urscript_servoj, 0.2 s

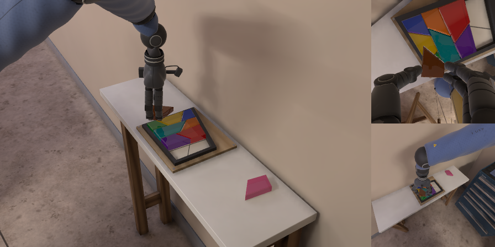R joints 2 126 -19 122 -53 24 -73, 497 -626 93, 4 6 -100, -96 -29 -5, 49, tips 0 -37 176, 15 35 178, -15 35 178. Torso joints 602. Base. Camera -515 -1110 820, 76 29 -58, 33 -94 -3
servoj([0.0288, 2.2048, -0.3297, 2.1317, -0.9163, 0.4145, -1.2801])
rq_move(172)
set_thumb([0.000, -0.037, 0.176])
set_index([0.015, 0.035, 0.178])
set_middle([-0.015, 0.035, 0.178])
set_torso([0.602])
set_base([0.000, 0.000, 0.0000])

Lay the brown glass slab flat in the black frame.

servoj([0.1325, 2.2313, -0.4833, 2.1302, -0.8901, 0.4223, -1.5491])
rq_move(198)
set_thumb([0.000, -0.014, 0.169])
set_index([0.015, 0.017, 0.173])
set_middle([-0.015, 0.017, 0.173])
set_base([0.000, 0.000, -0.0001])
